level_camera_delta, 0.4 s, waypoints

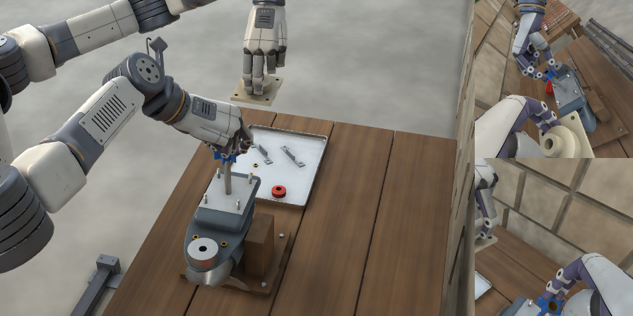R -37 709 928, 14 95 29, 99 -11 -9, 14, tips 15 30 125, 24 56 126, 6 62 126, -10 43 56, -22 42 51. L 19 690 1107, 0 100 0, 16 0 99, 51, tips 15 -13 124, 24 -78 125, 6 -79 125, -10 -43 56, -22 -42 51. Base. Camera 1012, -2 62 78, 100 3 0

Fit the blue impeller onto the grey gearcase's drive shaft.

R501505499500501500486t500512497i499495498m500492497r500500500l501499501 L500500500500500500485t500488499i500505500m500506499r500501500l500500500 B500500500
